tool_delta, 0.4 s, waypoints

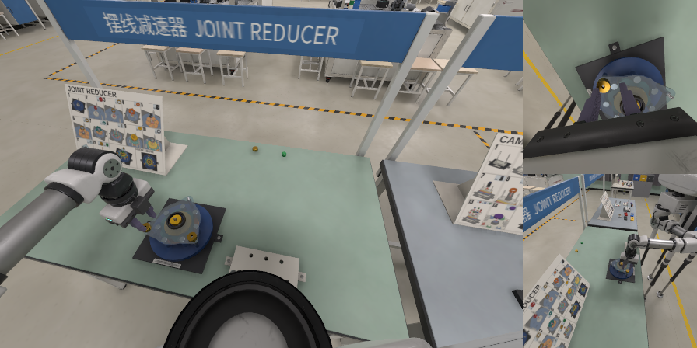R -323 508 273, 0 100 0, 29 0 96, 34. Base. Head -9 49. Camera 1413, 0 75 66, 100 0 0

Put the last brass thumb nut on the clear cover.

R472581500500500445506 B500501500
